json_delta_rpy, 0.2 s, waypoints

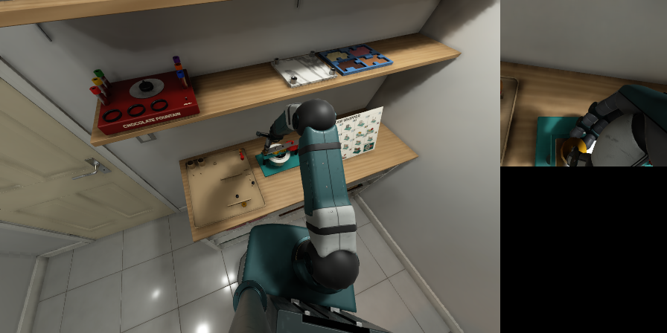R 625 192 176, -27 19 -94, 95 -8 -29, 11, tips 14 35 122, 24 61 124, 6 61 124. Base. Head 10 58. Camera 7 183 963, 52 9 -85, 17 -99 0

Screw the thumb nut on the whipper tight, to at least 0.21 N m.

{"arm": {"position": {"x": -0.8, "y": 0.8, "z": -6.9}, "rotation": {"roll": 1.8, "pitch": 0.9, "yaw": -5.5}, "grip": 0.00, "thumb": {"thumb_x": 6.1, "thumb_y": 32.1, "thumb_z": -15.1}, "index": {"index_x": -2.9, "index_y": -17.9, "index_z": -7.0}, "middle": {"middle_x": -0.3, "middle_y": -20.0, "middle_z": -9.0}}, "head": {"pan": 0.1, "tilt": 0.0}}
